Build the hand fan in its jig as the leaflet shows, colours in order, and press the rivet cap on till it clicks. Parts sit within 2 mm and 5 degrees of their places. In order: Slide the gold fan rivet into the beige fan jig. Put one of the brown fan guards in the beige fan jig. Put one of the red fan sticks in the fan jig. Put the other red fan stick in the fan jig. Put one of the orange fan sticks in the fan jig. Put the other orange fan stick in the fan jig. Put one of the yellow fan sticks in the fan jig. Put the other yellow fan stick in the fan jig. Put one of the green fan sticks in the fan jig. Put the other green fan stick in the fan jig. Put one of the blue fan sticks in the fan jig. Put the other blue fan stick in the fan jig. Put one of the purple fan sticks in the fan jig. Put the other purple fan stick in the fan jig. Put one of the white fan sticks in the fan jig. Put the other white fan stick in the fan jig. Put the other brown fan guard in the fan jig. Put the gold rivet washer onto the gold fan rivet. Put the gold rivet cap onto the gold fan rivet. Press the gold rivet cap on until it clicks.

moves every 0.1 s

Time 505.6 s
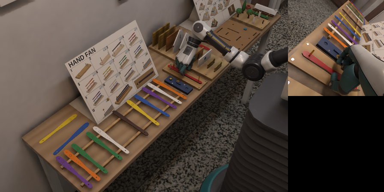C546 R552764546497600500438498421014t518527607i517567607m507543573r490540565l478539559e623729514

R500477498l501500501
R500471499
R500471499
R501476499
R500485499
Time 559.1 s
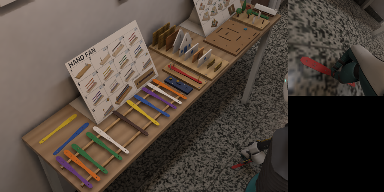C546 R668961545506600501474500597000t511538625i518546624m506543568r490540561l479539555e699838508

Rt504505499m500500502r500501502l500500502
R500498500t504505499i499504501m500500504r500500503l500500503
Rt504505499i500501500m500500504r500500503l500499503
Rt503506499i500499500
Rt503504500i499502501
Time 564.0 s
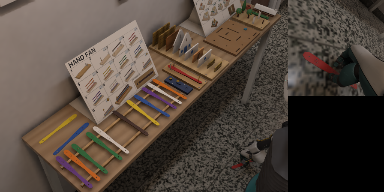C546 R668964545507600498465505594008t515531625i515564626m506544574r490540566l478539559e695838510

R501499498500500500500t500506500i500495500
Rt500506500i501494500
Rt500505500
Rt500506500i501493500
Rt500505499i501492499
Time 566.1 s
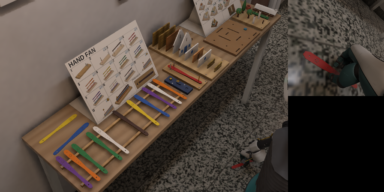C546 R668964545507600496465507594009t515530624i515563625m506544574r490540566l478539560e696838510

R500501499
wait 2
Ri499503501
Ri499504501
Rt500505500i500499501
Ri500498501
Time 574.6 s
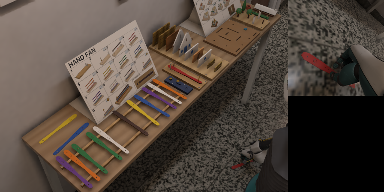C546 R669962544506600499465503594002t515534624i516559625m506544574r490540566l479539559e700837508

hold
hold
R500493501t500487500i499513500
R501488499499500499500t500479500i499521500
R507488491496500497500
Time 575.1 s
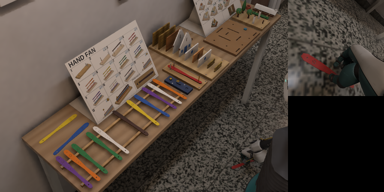C546 R669960544506600499465503594017t515524624i515570625m506544574r490540566l479539559e705837508

R511493481492500495500
R514495477489500494500
R512496478489499494500
R508497486493499496500
hold
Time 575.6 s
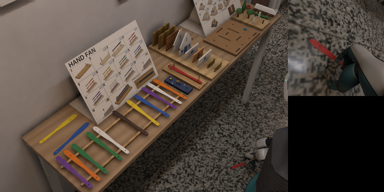C546 R674958534515597484466521592034t515513624i515580625m506544574r490540566l479539559e713835508

hold
R500498500
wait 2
Rt500497501i500504501
Rt500490501i500512501
Rt500481500i500519500
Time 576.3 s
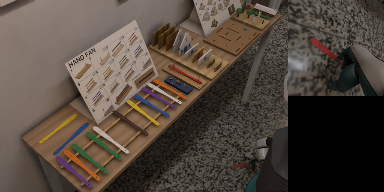C546 R674958534516597483466521592040t514510625i515585626m506544574r490540566l479539559e713834509

Rt501479498i501518498
Rt501484498i501514498
hold
hold
hold
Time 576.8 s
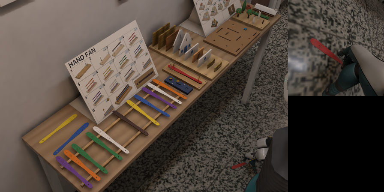C546 R674958534516597483466521592071t515488623i515605624m506544574r490540566l479539559e713834509

B500499500
B502491500
B504477500
B506467500
R500500500499500500500 B505468500
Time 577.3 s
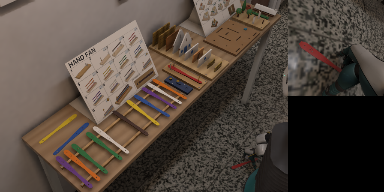C546 R676958544516597483466521592071t515488623i516604624m506544574r490540566l479539559e714834517

B503481500
hold
hold
hold
hold
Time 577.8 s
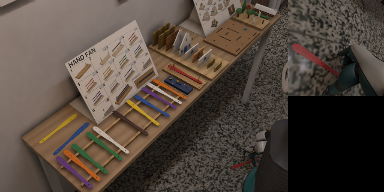C546 R676958546516597483466522592071t515488623i516604624m506544574r490540566l479539559e715834521

hold
hold
R500499501t500502501i500498501
R500500502t500511501i500488501
R500500501
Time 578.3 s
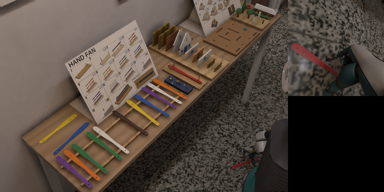C546 R676958547516597483466522591063t515492624i516596626m506544574r490540566l479539559e715835522

R500500500t500513501i500487497
R500500500i500489488
R500500500i500487483
Rt500501497i501490486
Rt500504493i501490493
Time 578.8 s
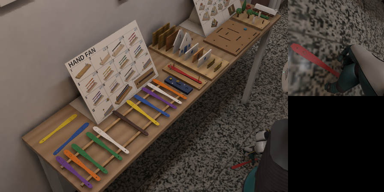C546 R676959547516597483466522591041t516504624i516577608m506544574r490540566l479539559e714835522

R500500500t500509486i501490498
Rt500511484i501488500
Rt501511488i501495500
R501499499t501510494i501495500
R501500499t501510498
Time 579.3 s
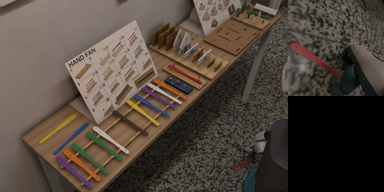C546 R677960547516597483466522591019t517520607i518565608m506544574r490540566l479539559e713835522

R500501500t501511499
R499501500t500504499i500498499
R499502500t500503498i501493497m500500498r500501498l500500499
R500503500t500501500i499500500m500499500r500501500l500500501
R500503500t501503500i500502501m500500501
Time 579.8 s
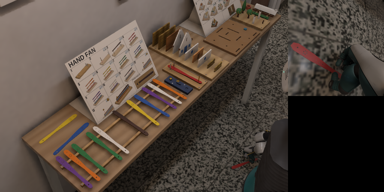C546 R676962547516597483466522591009t517528606i518561607m506543573r490541565l479539559e710836522

R501503499t500505499i500498499m499500500r500500499l501500500
R500503499t500501500i500501500m500500501r500499500l500499500
R500504500
R500504500m500500501r500500501
R500504500
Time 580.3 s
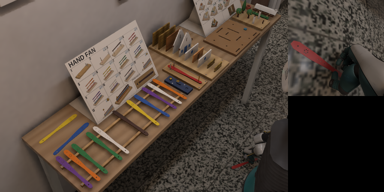C546 R676964547516597483466522591008t517530606i518563607m506543575r490540566l478539560e706837522

R500504500
R500504500
R499502500
R500501500
R500500500
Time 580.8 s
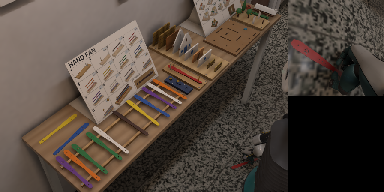C546 R676967547516597483466522591008t517530606i518563607m506543575r490540566l478539560e701837523

hold
hold
hold
R501500500501501500500
R501501499502501500500
R500501499
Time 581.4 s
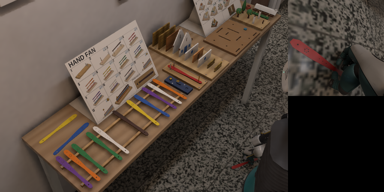C546 R677968547515597484467521592008t517530606i518563607m506543575r490540566l478539560e698838523

R500500499
R500500500
R500500500
hold
R500500500i499502501
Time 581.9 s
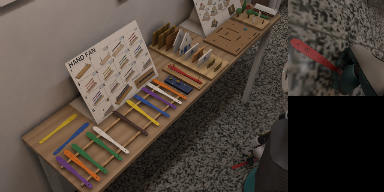C546 R677968547515598484467520592008t517530606i518562606m506543575r490540566l478539560e695838523

Ri499502502
Ri499503503
Ri499504503
Ri499505503
Ri499505503
Ri498506504
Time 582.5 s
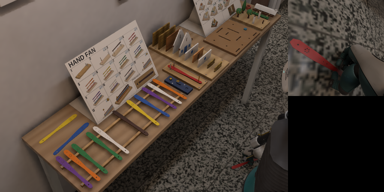C546 R676969547515598485467519592007t517530606i518561606m506543575r490540566l478539560e694838523

R501500498499500500500
R501501498i498507504
Ri498507505
R501501497i498508505
R501501497498500499500i498509506
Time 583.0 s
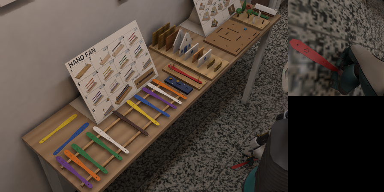C546 R676969547514598486467518592007t517530606i518560605m506543574r490540566l478539560e691838523

Ri498510506
Ri497511507
Ri497512507
Ri497513507
Ri497514508
R502501495497500498500i497515508
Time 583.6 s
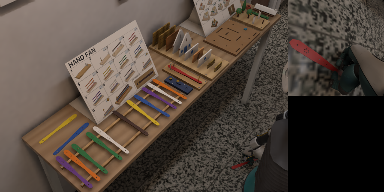C546 R676969547514598486467518592007t517530606i518560606m506543574r490540566l478539560e691838523

R502502493496500498500
R503502492495500498500i496516508
R503503491495500498500i496517509e479498506
R504503491i496518509e480499505
R500499500500500500500
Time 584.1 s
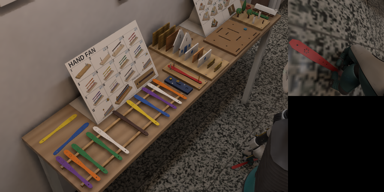C546 R676969548514598485467519592007t517530606i518560605m506543575r490540566l478539560e688838524

Ri496519509e503500500
Ri496519509
Ri496520508
R500500500
Ri496521508
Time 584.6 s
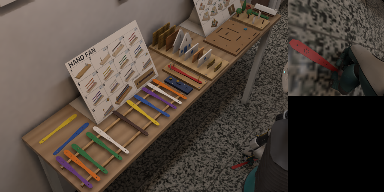C546 R676969548513598486467518593007t517530606i518560606m506543574r490540566l478539560e690838523

Ri496522508
R500500499497500498500
Ri496523508
hold
R500500499497500499500i496524508
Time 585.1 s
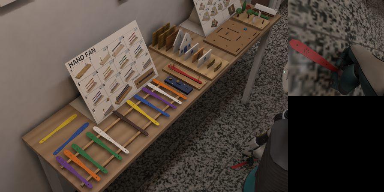C546 R676969548514598485467519592007t517530606i518560605m506543575r490540566l478539560e689838523

Ri496525508
hold
Ri495526508
Rt500503500i497515508
Rt500505500i499503504
Ri499500503
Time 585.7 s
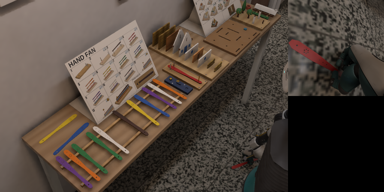C546 R676969548514598485467519592003t517533606i519558605m506543574r490540566l478539560e689838524

R500500498t500504500i500499503
Rt500501499i499502502m500500499r500500499l501501499
Rt501503498i500501501m500500497r500500497l501501498
Rt501503498i500500501m500500497l501501497
Rm500500497r500500497
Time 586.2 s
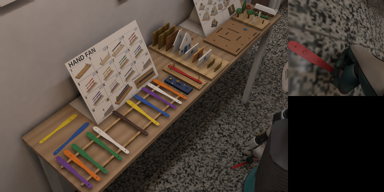C546 R676969549514598485467519592000t518538604i519555604m506543572r490540563l479540557e687837524

Rt500502500m500500497r500500497l501500498
Rt500502500i500500502m500500497r500500497l500500498
Rm500500497r500500497l500500498
Rt499497502i499503503m500500502r500500505l500499504
hold
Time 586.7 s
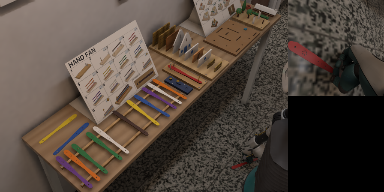C546 R676969549514598484467520592000t518538605i519555605m506543570r490540563l479539557e687837525

Ri499504504r500501504
Ri499504504m500500502r500500501
Ri499505504m500500502
Ri498505505m500500502
Rt500496500i498509505m500500502
R501499495i498510505e507501500
R501498495i498512505e519501499
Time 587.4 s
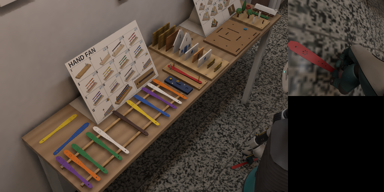C546 R676969548514598484467519592002t517533606i519557606m506543574r490540566l479539559e689837524

R500496498e519500500
R499494502499500499500i498510505
R499492505i498509505
R500491502
R501491500i500499499
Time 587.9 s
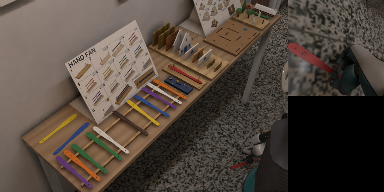C546 R676966549515597483467521592009t517532606i516569612m506543574r490540566l479539559e700837524

R501491499i501494497
R501493500i501493496
hold
hold
hold
Ri500499500
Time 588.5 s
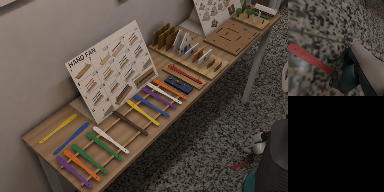C546 R676964549515597483467521592006t517532606i518562608m506543574r490540566l479539559e705837523

R501500499
hold
R500499500
hold
hold
hold
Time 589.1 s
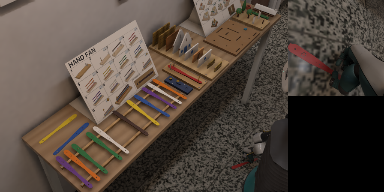C546 R676964549515597483467521592005t517532606i518562608m506543574r490540566l479539559e704837523

B500501500
B499505500
B498509500
B499508500
hold
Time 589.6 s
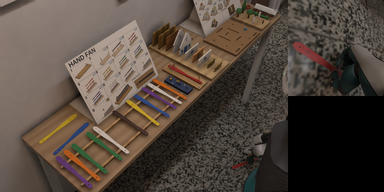C546 R675964546515597483467521592005t517532606i518562608m506543574r490540566l479539559e704837521

hold
hold
hold
hold
R500498500
R498495500e497497501
